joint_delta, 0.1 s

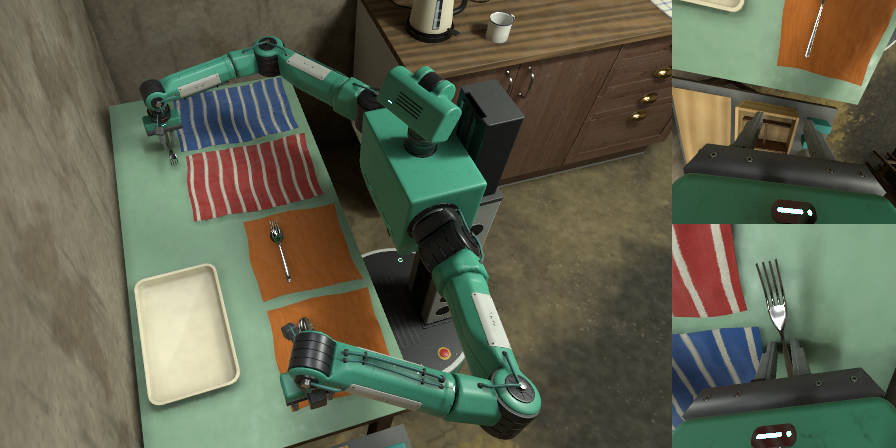R joints 91 59 -97 68 -88 85 95, 665 -546 817, 0 0 -100, 100 6 -1, 20. L joints 140 76 -119 103 107 -106 -62, 479 486 1043, 0 -1 -100, -100 0 0, 60. Torso joints 498. Base. Camera 577 858 2139, -20 -56 -80, -95 31 2

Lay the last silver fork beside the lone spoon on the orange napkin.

R498499500501500497501500 B500500500
